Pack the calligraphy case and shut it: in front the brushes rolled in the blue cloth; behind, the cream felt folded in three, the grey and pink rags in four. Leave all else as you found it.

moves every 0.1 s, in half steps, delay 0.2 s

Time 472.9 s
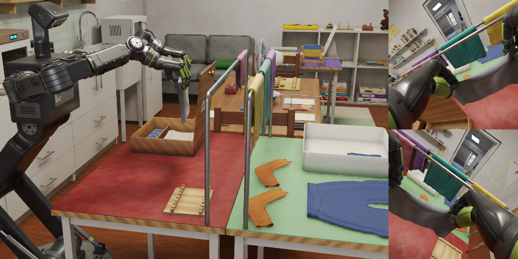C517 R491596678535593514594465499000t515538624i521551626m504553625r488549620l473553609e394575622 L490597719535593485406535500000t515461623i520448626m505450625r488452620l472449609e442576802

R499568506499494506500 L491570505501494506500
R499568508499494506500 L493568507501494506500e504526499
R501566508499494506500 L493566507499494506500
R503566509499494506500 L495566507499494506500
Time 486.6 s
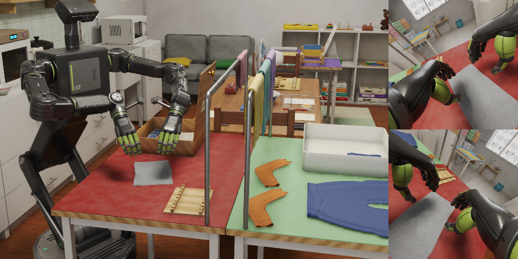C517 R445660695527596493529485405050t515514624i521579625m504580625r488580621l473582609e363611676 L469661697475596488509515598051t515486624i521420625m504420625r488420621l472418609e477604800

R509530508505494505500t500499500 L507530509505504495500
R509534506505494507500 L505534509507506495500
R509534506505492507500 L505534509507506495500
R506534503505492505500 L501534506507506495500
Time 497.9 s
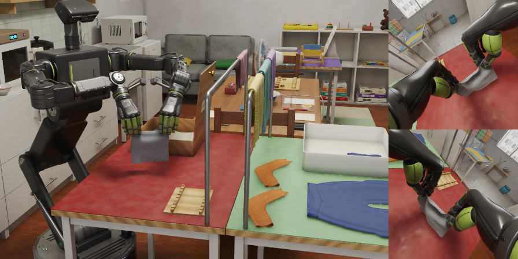C517 R447641697520598501537494407000t516531623i520546624m504545625r488547621l472549609e365599675 L470643700480598497516507599000t515465625i521450626m503450626r488453621l473451609e478593800

hold
hold
hold
hold
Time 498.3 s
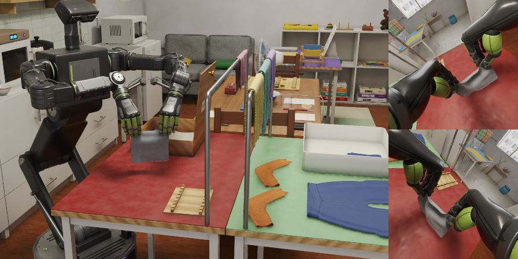C517 R447641697520598501537494407000t516531623i520546624m504545625r488547621l472549609e365599675 L470643700480598497516507599000t515465625i521450626m503450626r488453621l473451609e478593800

hold
R500494502500494500500 L501494506500494500500
R502490502498488500500 L504490511498488500500
R505486505498482500500 L507486517498482500500
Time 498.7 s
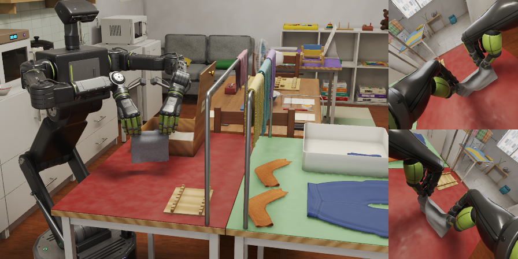C517 R447641697520598502540494409000t516531623i520546624m504545625r488547621l472549609e364599675 L470642700480598496513507599000t515465625i521450626m503450626r488453621l473451609e478593800

R509484506498476500500 L506484523498478498500
R510482504496472499500 L508482526498472498500
R512480502496470499500 L508482528496470497500
R514480502496470499500 L508482528496470497500
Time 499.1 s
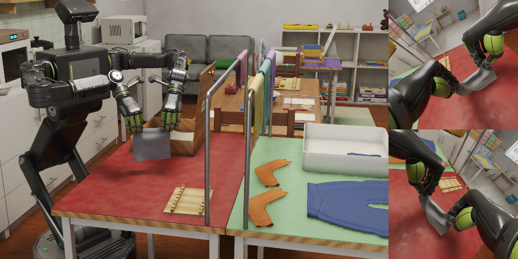C517 R449638697520598503554492416000t516531623i520546624m504545625r488547621l472549609e362597674 L472639704482598492498508600000t515465625i521450626m503450626r488453621l473451609e480588808

R514480502498470498500t500512497 L507482530498470500500e503458533
R514480504498468498500 L505480529498470500500
R516480503496468497500 L504480527496470497500
R516482503496472497500 L502482525496470497500
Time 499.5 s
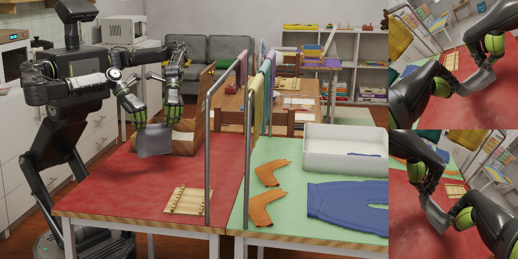C517 R453635698519598506571490431000t516531623i520546624m504545625r488547621l472549609e359595673 L473636710485598486476510596000t515465625i521450626m503450626r488453621l473451609e481579815

R514482502498474498500 L502482523498472498500
R514484502498476498500 L500484522498476498500
R512486500498480498500 L501486520498480498500
R510488502498482498500 L499488516500482498500
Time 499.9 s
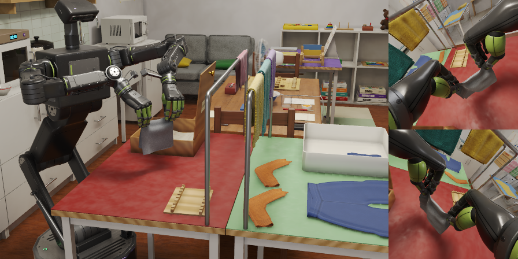C517 R457631699519598508584487448000t517531623i520546624m504546625r488547621l472549609e358594673 L474632715491598481455513589000t515465625i521450626m503450626r488453621l473451609e481574820

R508488501498484498500 L498490514500486500500
R506490499500488498500 L496494510498490500500
R504494501500494500500 L497494506498492500500
R500496500500498500500 L497496504
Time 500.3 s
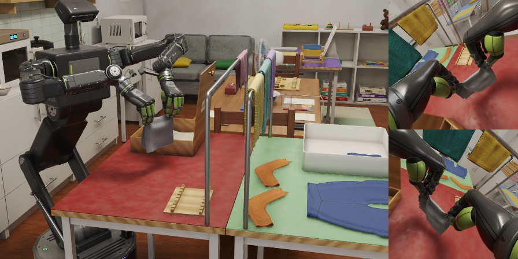C517 R459630699519598509589486457000t517531623i520546624m504546625r488547621l472549609e358594672 L474631717493598479447514584000t515465625i521450626m503450626r488453621l473451609e481573822

hold
hold
hold
B500500502
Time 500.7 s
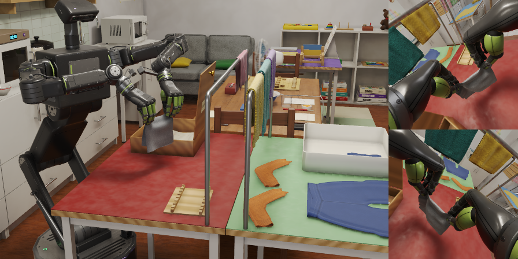C517 R459629699519598509589486457000t517531623i520546624m504546625r488547621l472549609e358594672 L474631717493598479446514583000t515465625i521450626m503450626r488453621l473451609e481573822

B497501510
B492503524
B487504539
B484505552
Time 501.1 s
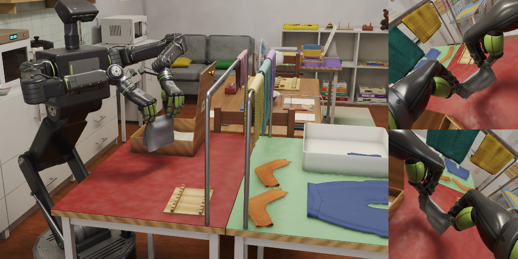C517 R463630705519598511591487462000t517531623i520546624m504546625r488547621l472549609e361594674 L476631724494598479442514580000t515465625i521450626m503450626r488453621l473451609e479573827

B480506562
R500498502 B478507568
B477507572
B478507571
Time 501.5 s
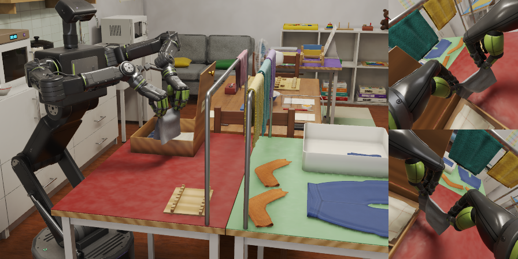C517 R473629735517598514597486480000t517531623i520546624m504546625r488547621l472549609e378594683 L483631756498598478428514568000t515464625i521450626m503450626r488453621l473451609e467573855

B478507568
B480506562
B484505552
B488504539
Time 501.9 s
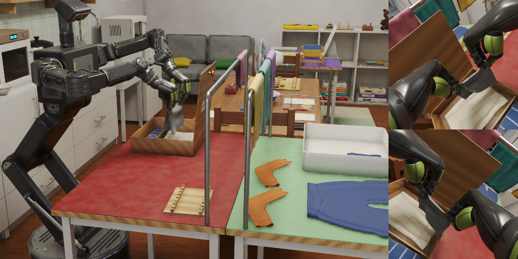C517 R477630763514598516599487497000t517531623i520546624m504546625r488547621l472549609e395594697 L483631786502597478417514554000t515464625i521450626m503450626r488453621l473451609e447573884

L501500496502500500500 B492503525
B497501510
hold
hold
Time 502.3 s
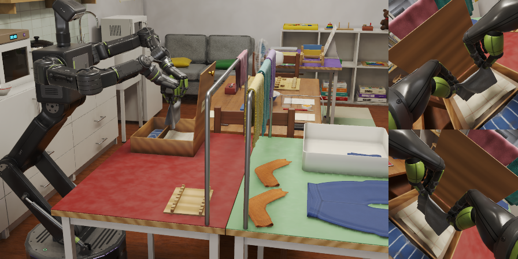C517 R477629776512598517599486506000t517531623i520546624m504546625r488547621l472549609e402594704 L481631799504598478413514547000t515464625i521450626m503450626r488453621l473451609e438573894

B500500500
hold
hold
hold
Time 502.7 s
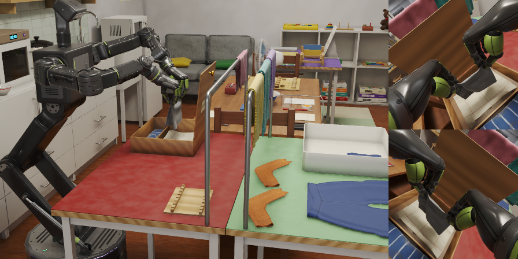C517 R477630776512598518599486506000t517531623i520546624m504546625r488547621l472549609e401594703 L482631799504598479413513547000t515464625i521450626m503450626r488453621l473451609e438573893

hold
hold
hold
hold
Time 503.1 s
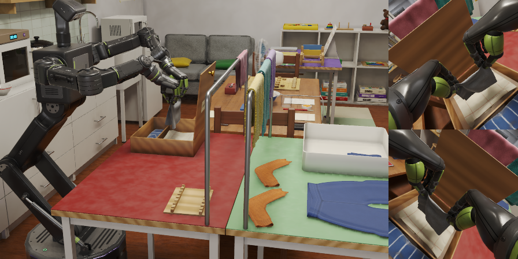C517 R477630776512598518599486506000t517531623i520546624m504546625r488547621l472549609e401594704 L482631799504598479413513547000t515464625i521450626m503450626r488453621l473451609e438573894

hold
R504502499498500498500 L504502499498500498500
R511506498499500494500 L512506498499500494500
R519510497497500491500 L519510497499500492500
